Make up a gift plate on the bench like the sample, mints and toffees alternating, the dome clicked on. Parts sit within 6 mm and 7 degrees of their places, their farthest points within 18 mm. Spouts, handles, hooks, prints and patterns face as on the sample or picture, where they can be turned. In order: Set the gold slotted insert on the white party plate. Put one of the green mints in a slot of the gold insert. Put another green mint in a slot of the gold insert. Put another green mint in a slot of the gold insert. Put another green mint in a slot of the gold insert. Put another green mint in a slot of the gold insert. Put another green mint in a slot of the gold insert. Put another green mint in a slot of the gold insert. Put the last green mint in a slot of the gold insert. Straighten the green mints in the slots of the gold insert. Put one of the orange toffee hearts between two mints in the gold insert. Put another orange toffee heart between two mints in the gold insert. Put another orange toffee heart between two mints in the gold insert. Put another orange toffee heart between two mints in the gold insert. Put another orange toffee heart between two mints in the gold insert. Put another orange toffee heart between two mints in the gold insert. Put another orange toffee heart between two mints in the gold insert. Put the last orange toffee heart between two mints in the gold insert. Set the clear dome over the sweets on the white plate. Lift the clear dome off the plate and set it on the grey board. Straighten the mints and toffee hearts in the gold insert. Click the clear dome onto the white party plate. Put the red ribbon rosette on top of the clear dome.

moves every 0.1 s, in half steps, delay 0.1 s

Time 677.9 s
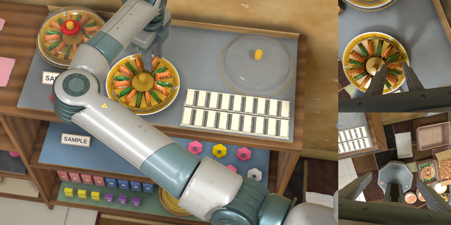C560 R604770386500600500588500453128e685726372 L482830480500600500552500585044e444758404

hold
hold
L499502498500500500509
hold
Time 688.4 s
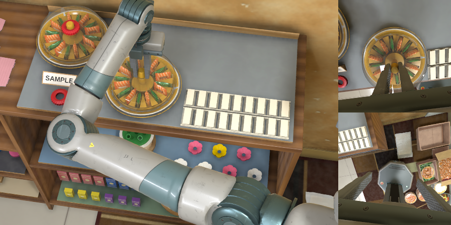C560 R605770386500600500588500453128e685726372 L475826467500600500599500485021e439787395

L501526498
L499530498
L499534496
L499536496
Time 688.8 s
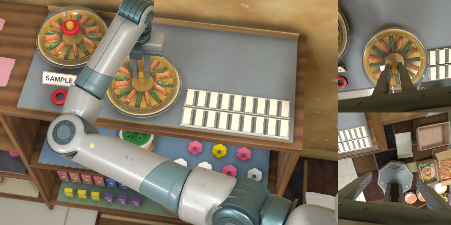C560 R605770386500600500588500453128e685726372 L475826467500600501599500485021e439787395

hold
hold
L499526496
L499516496
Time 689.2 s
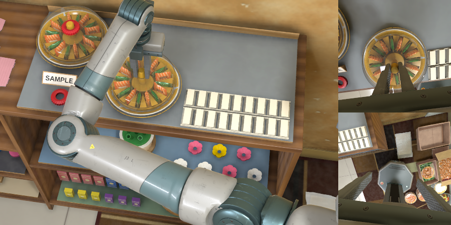C560 R605770386500600500588500453128e685726372 L475826467500600501599500485021e439788395

L501510496
L501506496
L501502496
L501500496
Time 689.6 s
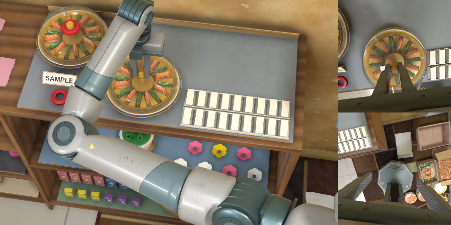C560 R604770386500600500588500453128e685726372 L475826467500600501599500485021e439788395

L501498496
hold
hold
hold
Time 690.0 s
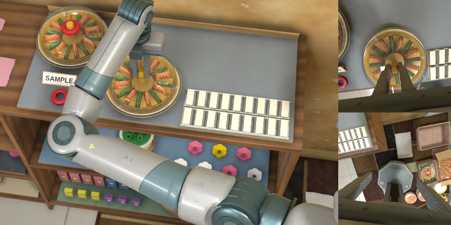C560 R605770386500600500588500453128e685726372 L475826467500600500599500485021e439788395

L501502498
L501504498
hold
L501506496
L501506496498500501513
hold
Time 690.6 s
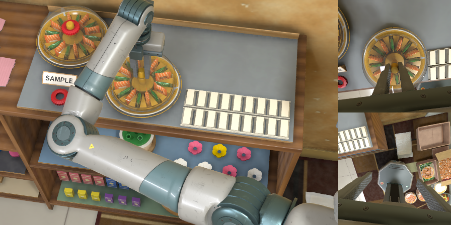C560 R605770386500600500588500453128e685726372 L475826467500600501599500485033e439788394

hold
hold
L499504498
L499492498
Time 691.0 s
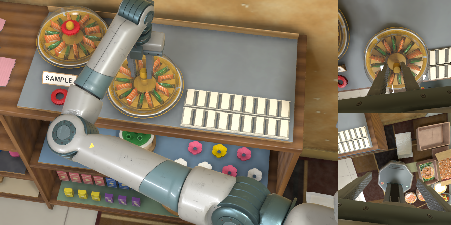C560 R605770386500600500588500453128e685726372 L475826467500600500599500485034e439788395

L501480498
L501478498
hold
hold
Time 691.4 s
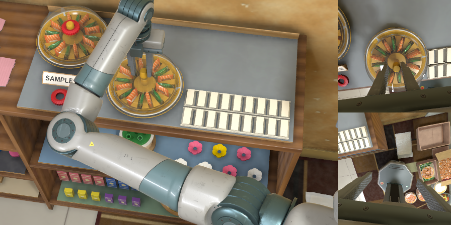C560 R605770386500600500588500453128e685726372 L475823467500600500599500485034e439786395

hold
hold
hold
hold
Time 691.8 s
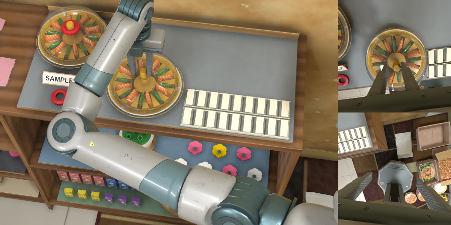C560 R605770386500600500588500453128e685726372 L475823467500600500599500485034e439786395

hold
hold
hold
hold
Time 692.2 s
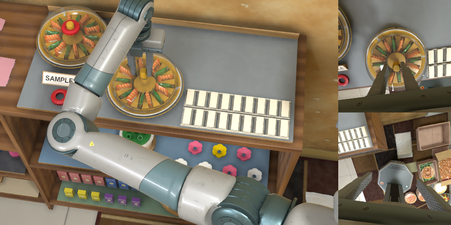C560 R605770386500600500588500453128e685726372 L475823467500600500599500485034e439786395

hold
hold
L505504496
L509510495
L509514495
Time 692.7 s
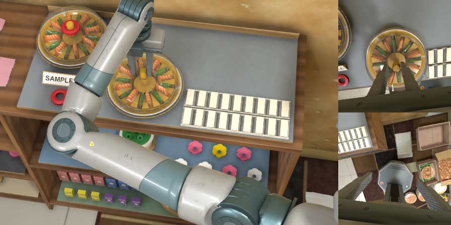C560 R605770386500600500588500453128e685726372 L475824467500600500599500485034e439786395

L507514496
L503510497
L501506498
hold
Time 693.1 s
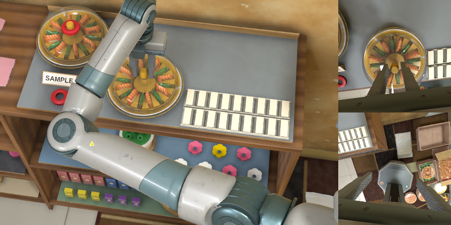C560 R605770386500600500588500453128e685726372 L476825467500600500599500485034e439787395

L501502498502500499495
hold
L501500498500500500495
L499500496500500500495
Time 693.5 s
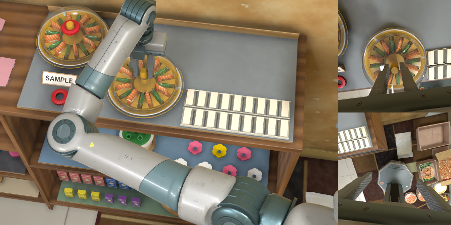C560 R605770386500600500588500453128e685726372 L476826467500600500599500485027e439787395

L499500496500500500495
L499500496500500500495
L501500498
L501500498500500500495
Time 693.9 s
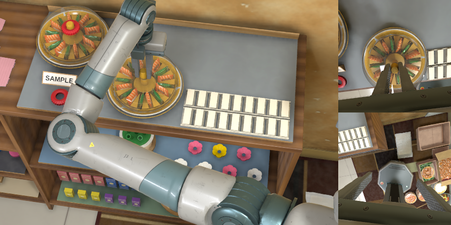C560 R605770386500600500588500453128e685726372 L476826467500600500599500485022e439787395

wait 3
L501498498
L501496498
L499492498
L499490496
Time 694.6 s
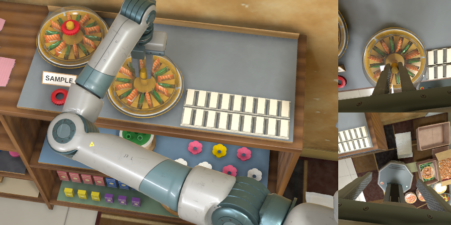C560 R605770386500600500588500453128e685726372 L476825467500600500599500485021e439787395

L499488496
L501488496
L501490498
L501492498
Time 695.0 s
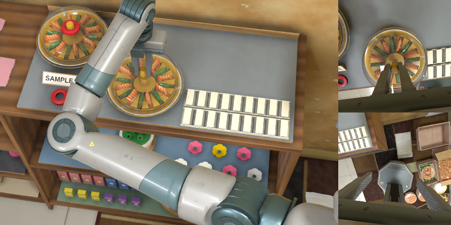C560 R605770386500600500588500453128e685726372 L476823467500600500599500485021e439786395

hold
hold
hold
L501474498
L501448498
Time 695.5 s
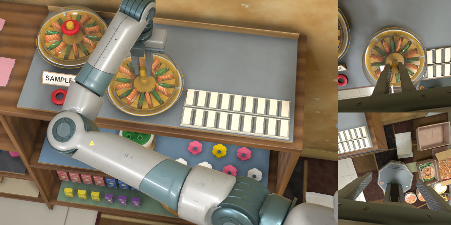C560 R605770386500600500588500453128e685726372 L476823467500600500599500485021e439786396

L501424498
L503422497
L516444500
L535472505
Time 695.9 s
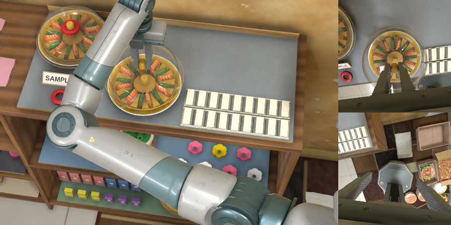C560 R605770386500600500588500453128e685726372 L476811467500600500599500485021e440779398

L573492515
L609500526
L638502532e546364552
L653504534e565360563
